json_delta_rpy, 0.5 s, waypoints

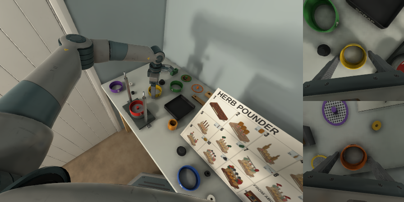R 315 -665 25, 0 0 -100, 89 46 0, 106. L 680 65 24, 0 1 -100, -100 5 0, 106. Base. Head 8 52. Camera 129 8 623, 61 9 -79, 14 -99 0

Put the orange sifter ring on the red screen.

{"right": {"position": {"x": 0.2, "y": 0.0, "z": -0.3}, "rotation": {"roll": 0.2, "pitch": -0.3, "yaw": 0.4}, "grip": 0.66}, "left": {"position": {"x": -0.3, "y": -0.1, "z": -0.2}, "rotation": {"roll": -0.2, "pitch": 0.0, "yaw": 0.0}, "grip": 0.66}, "base": {"forward": -0.2, "left": 0.1, "turn_left": 0.1}}
